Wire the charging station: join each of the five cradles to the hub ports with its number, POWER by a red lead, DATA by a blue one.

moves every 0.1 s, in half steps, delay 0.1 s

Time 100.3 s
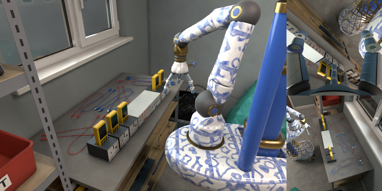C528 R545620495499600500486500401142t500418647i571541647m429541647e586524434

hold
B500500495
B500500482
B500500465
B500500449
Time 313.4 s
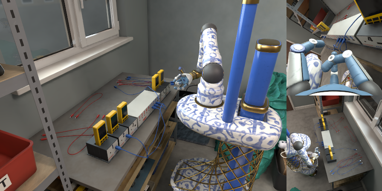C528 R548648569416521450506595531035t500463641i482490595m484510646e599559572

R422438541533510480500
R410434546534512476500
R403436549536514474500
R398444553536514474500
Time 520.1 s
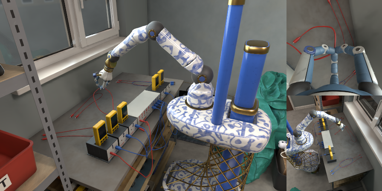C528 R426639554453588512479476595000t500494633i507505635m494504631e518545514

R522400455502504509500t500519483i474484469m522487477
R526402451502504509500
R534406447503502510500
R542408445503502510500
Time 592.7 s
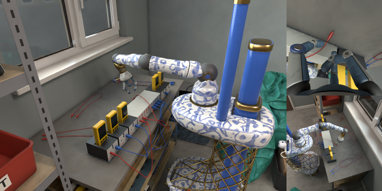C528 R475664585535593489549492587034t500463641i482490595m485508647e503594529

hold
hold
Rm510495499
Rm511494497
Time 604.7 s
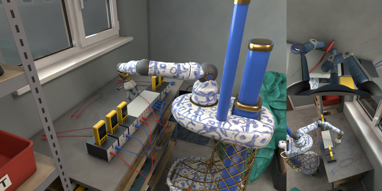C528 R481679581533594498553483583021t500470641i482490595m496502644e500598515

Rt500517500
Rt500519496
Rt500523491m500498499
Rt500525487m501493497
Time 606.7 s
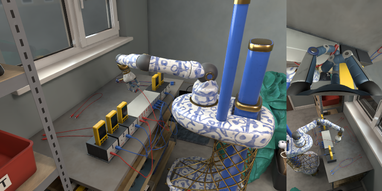C528 R481663581533594498553483583012t500494641i482490595m492513647e501590514

hold
R500476497500500503500
R502446493500498506500
R502418490501496507500e510448478
R501400489501496510500e515440474
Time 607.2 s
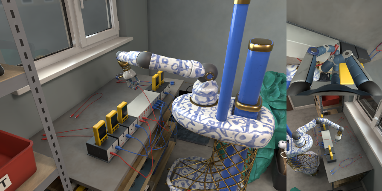C528 R481653580530595499552485584012t500494641i482490595m492513647e502583511

R502386487500494513500e520430477
R504382486500494513500e526428478
R502380487502494514500e530430480
R502380487502494517500e536430480
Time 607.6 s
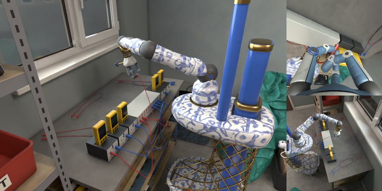C528 R481628577519598501550489586012t500494641i482490595m492513647e508567505

R504382486502494517500e540432482
R504382486502494517500e541438486
R502382487502494517500
R502382487502494517500
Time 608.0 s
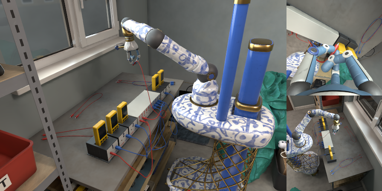C528 R481602574505600503547495588012t500494641i482490595m492513647e517553502

R504380489502494517500
R504382489500494518500e540456510
R504382489500492518500e540462516
R502386490500492518500e541464520
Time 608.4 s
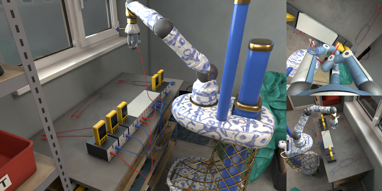C528 R482576572491600504543500590012t500494641i482490595m492513647e526542503

R505402493500492518500e541466523
R505424496500494516500e541468523
R503444497499496511500e533476519
R502460499498496510500e520486514
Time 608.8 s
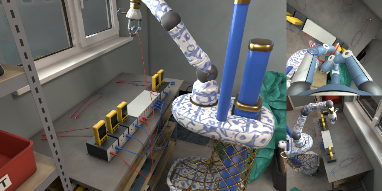C528 R483558570480598504538504592012t500494641i482490595m492513647e535536508

R500480500
R500494500500498503500
hold
hold
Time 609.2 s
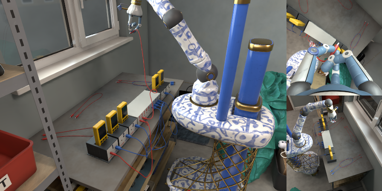C528 R483556570477597504537505593012t500494641i482490595m492513647e536535509

hold
B499502500
B497506500
B494510500
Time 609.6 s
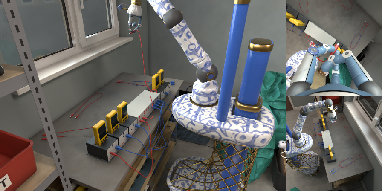C528 R483556570477597504537505593012t500494641i482490595m492513647e536535508

B491515500
B489519500
B488522500
B486525500
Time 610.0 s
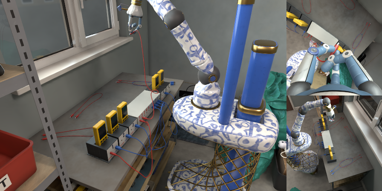C528 R483556560477597504537505593012t500494641i482490595m492513647e536535499

B483529500
B481532500
B480534500
B480536500
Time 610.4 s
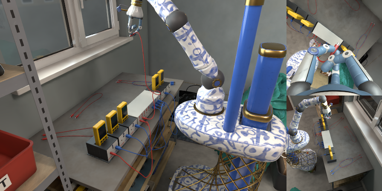C528 R484556545477597504537505593012t500494641i482490595m492513647e537535483

B479538500
B478539500
B477540500
B477540499
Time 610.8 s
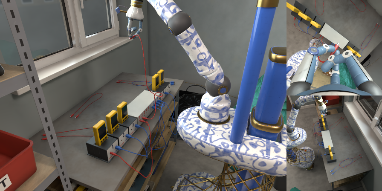C528 R485556525477597504537505593012t500494641i482490595m492513647e538535463

B477540499
B477540500
B478539500
B479537500
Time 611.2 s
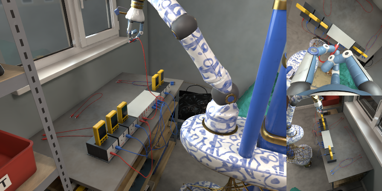C528 R485556505477597504537505593012t500494641i482490595m492513647e539535443

R500500503 B480535500
B481533500
B482530500
B484527500
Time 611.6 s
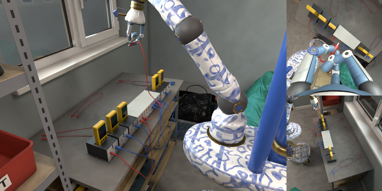C528 R486556488477597504537505593012t500494641i482490595m492513647e540535427

B487524500
B489520500
B491516500
B493512500
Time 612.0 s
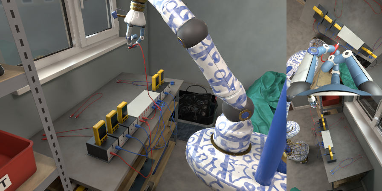C528 R487556478477597504537505593012t500494641i482490595m492513647e540535416

B495508500
B497504500
hold
hold
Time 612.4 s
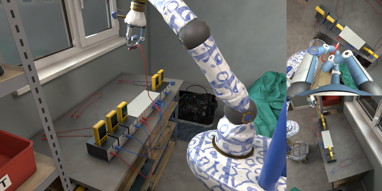C528 R487556476477597504537505593012t500494641i482490595m492513647e540535414

hold
hold
hold
R503498495495490510500
R506498482490480519500
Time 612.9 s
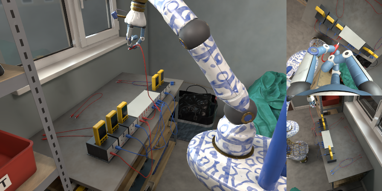C528 R487556475474597502534507594012t500494641i482490595m492513647e541534414

R516502444485476523500
R519508405484474524500e586456437
R520516382484478519500e585466424
R519520378486484512500e569484417
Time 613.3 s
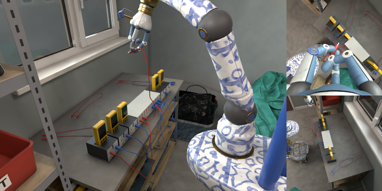C528 R490558457459590485515522596012t500494641i482490595m492513647e557526401

R515524374488488508500e548502406
R515526371490490506500e530516397
R517530372490490506500e524526395
R515534374488490508500
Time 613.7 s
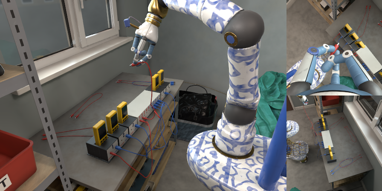C528 R493564430455586475505531595012t500494641i482490595m492513647e566529380

R514542375487490506500
R514552378485490505500
R511570393485490505500e522544428
R507588413484490506500e517538443
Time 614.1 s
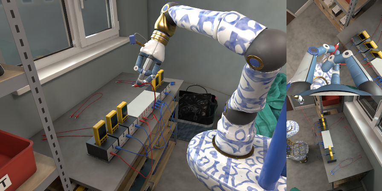C528 R495576404452580464497540592012t500494641i482490595m492513647e572537361

R499608453482490507500e501514480
R496620495482492507500
R491624529485496505500
R488622550488498505500
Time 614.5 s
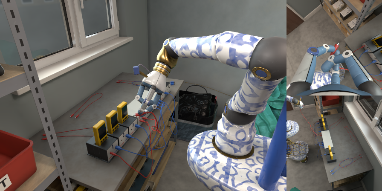C528 R494601400451572451490551586012t500494641i482490595m492513647e569536364

R487614561490500506500
R487606564492504507500e411486605
R486604567495508507500e388520588
R483608572494510508500e370548582
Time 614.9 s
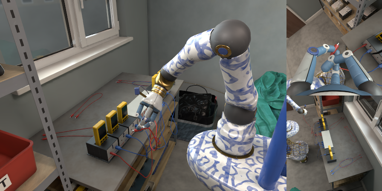C528 R491625412446566447488556582012t500494641i482490595m492513647e549533386

R483608578494516508500e366574578
R483606581495522510500e378590573
R483604581496530511500e397596573
R481600582496536511500e417598572
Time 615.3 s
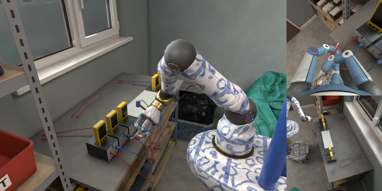C528 R487648429434559454496559580012t500494641i482490595m492513647e522552403

R480594581499540511500e434594565
R480586575499542511500e450586556
R483570562499538508500e467570541
R485552547501530507500
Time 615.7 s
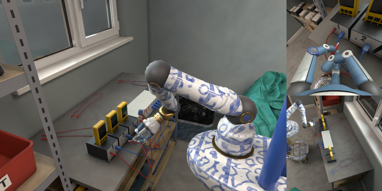C528 R483667446419553474515561578012t500494641i482490595m492513647e511571416

R482534531501520504500
R476518521
R478506514
R482500510
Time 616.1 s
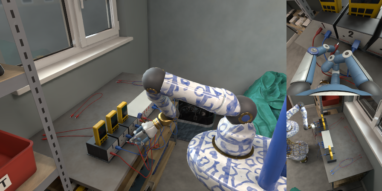C528 R478672451416551481520562576012t500494641i482490595m492513647e509575419

R488498505
hold
hold
hold
R495502504501502502500
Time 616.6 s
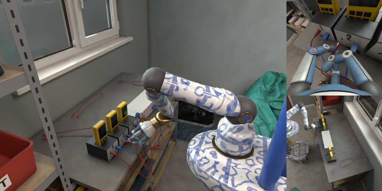C528 R477672452416551481520561576012t500494641i482490595m492513647e509575419

R492504507501504502500
R491502505500504500500
R491500505
R493500504
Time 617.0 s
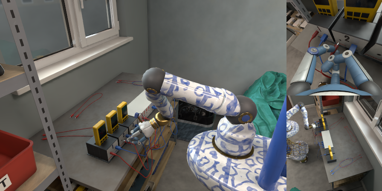C528 R475672453416551483522561576012t500494641i482490595m492513647e509575419

R494500502
hold
hold
hold
R497500503
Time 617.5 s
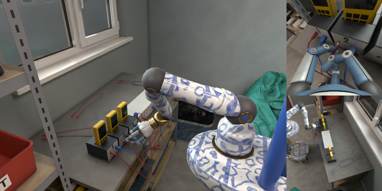C528 R474672453415551483522561576012t500494641i482490595m492513647e509575419

R494500502499500498500
R494500502
R494500502
R495500504
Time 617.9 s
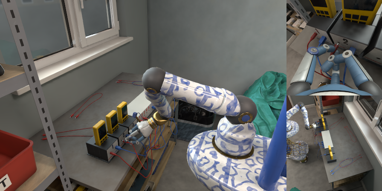C528 R473672454416551483522561576012t500494641i482490595m492513647e509575419

R497498503
hold
R497500500
hold
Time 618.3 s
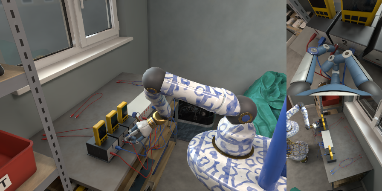C528 R473672454416551483522561576012t500494641i482490595m492513647e509575419

hold
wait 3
R498500501500498500500
R497500503501498502500
R495498504501498502500
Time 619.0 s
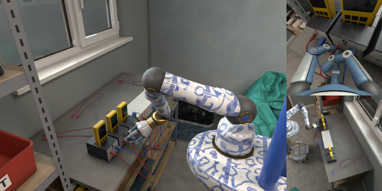C528 R472673454416551482521561576012t500494641i482490595m492512647e509576420

R494498505503496503500
R492498507501496504500
R492500507501498504500e495512504
Re496510498
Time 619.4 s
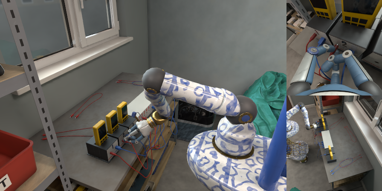C528 R472672455415550481518561577012t500493641i482490595m491512648e509577421

hold
hold
hold
hold
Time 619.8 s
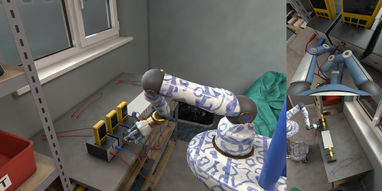C528 R472672455415549481518561577012t500493642i482490595m491511648e508577420

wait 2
R497500503501498502500
R495502504503496503500
R494502505501496504500
R493502504501498504500
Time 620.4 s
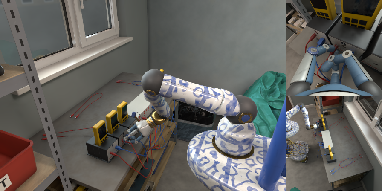C528 R471673455415549479515560578012t500493642i482490595m491511648e508579421

hold
hold
hold
R497500503
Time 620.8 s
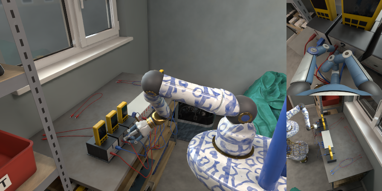C528 R471673456415548479514560579012t500493642i482490595m491511647e508579422

hold
hold
R496502501
R493504501
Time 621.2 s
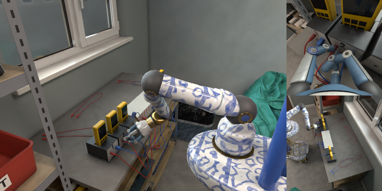C528 R471673456415547479514560579012t500493642i482490595m491511647e508579422

R493502501
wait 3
R496502501
R499502498499502498500
hold
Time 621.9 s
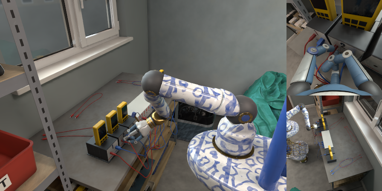C528 R471673456415548479514560578012t500492642i482490595m491511647e508579422

hold
Rt500491500m499500499
Rt500486500m496502500
Rm492501499
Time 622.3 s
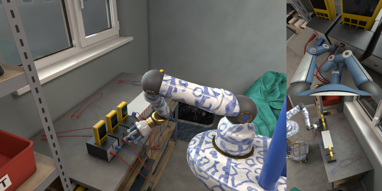C528 R471673456415548479515561578014t500489641i482490595m491511647e508579422

Rt500487500m489499500
Rt500485500m493497500
Rt500484501m500498500
Rt500488500
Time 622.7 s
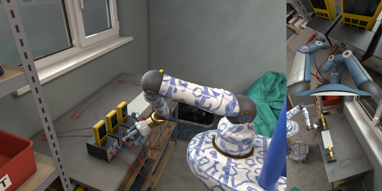C528 R471673455415548479515561578032t500470642i482490595m482510647e508579421

R500498500t500494500m503499500
Rm502499500
Rm502499500
R500500500m503498499
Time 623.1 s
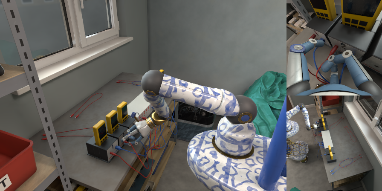C528 R471673455415548479515561578036t500462642i482490595m484510647e508579421

Rm505497499
Rt500501500m505497499
Rm505497498
hold
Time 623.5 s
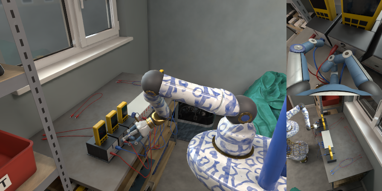C528 R471673455415548479515561578034t500462642i482490595m486509647e508579421

R510492502m504497497
R523486502m503498497
R539476503m502497497
R552468505m501496498
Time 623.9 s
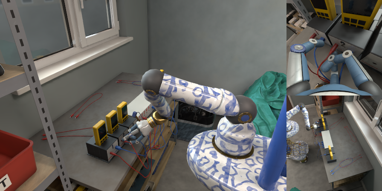C528 R474671456415548479515561578033t500463642i482490595m488508645e509577422

R563460509m498500501e509478511
R576454511m497502502
R581446515e528454539
R578444517500498500500e543438553
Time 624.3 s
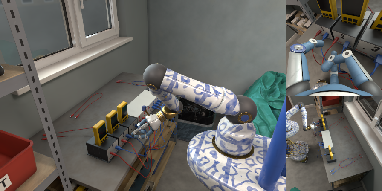C528 R489662457415548480516560578033t500463642i482490595m486507646e513569427

R563450515e549436548
R546458511e539450530
R526474506
hold
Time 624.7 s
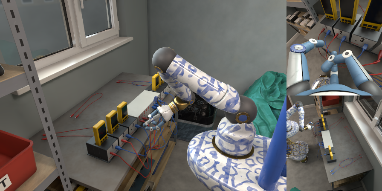C528 R501652460415548480515560578034t500463642i482490595m485508646e521559434

hold
hold
hold
R476486502505496496500
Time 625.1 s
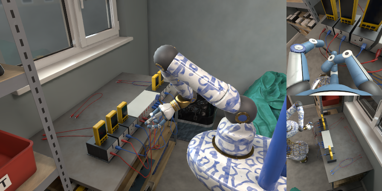C528 R502651460415548479515560578034t500463642i482490595m485508646e521559434

R450470503511492491500
R425456504516488488500
R405446506522484486500e519454415
R392440506524482485500e518466416
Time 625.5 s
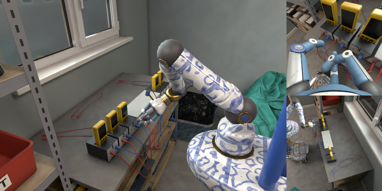C528 R487643462421558477512550586034t500463642i482490595m485508646e524550419

R385440504527482485500e512480429
R382446507529482488500e501496443
R382454507531482490500e489512459
R396470505526486491500e482522473
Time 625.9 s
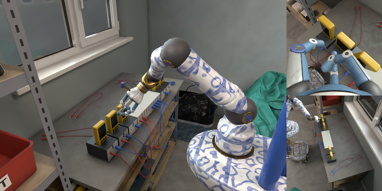C528 R462632463431570480503530595034t500463642i482490595m485508646e524549407

R417484505522490495500e479526484
R439494502516492497500e479526491
R457500502511494498500
R477502501
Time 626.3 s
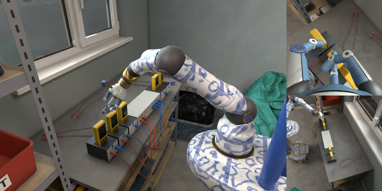C528 R447630464436575484497518598034t500463642i482490595m485508646e520554405

hold
hold
R501500502
hold
B504501500
